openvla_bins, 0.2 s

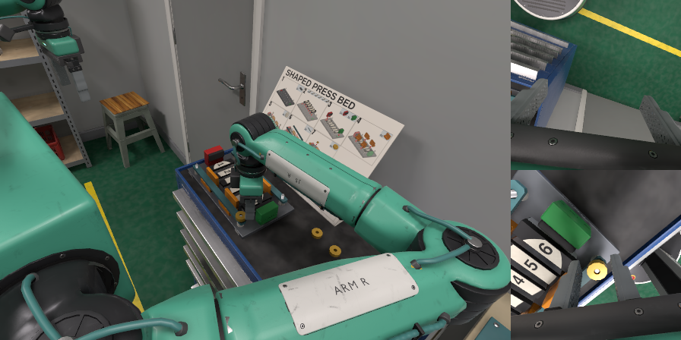R -14 92 689, -5 77 63, 1 63 -77, 35. L -443 -201 701, -5 77 64, -73 -47 50, 110. Base. Camera 593, 5 -76 -64

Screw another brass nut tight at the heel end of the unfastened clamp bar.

154 127 124 133 73 83 80 128 128 128 128 128 128 255 128 128 128
